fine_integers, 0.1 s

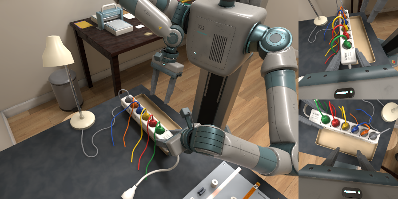R 427 -40 130, 26 0 -97, -3 -100 -1, 72. L 556 95 82, -16 -69 -71, -98 19 5, 55. Camera 954 383 708, -55 -51 -66, -68 73 0
42708,-3967,12997,-31129,439,-4055,7179,55578,9544,8223,15783,-18686,5974,5483

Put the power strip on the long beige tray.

42501,-4278,13164,-31193,400,-3934,7179,53084,8826,6003,15541,-18409,5906,4453
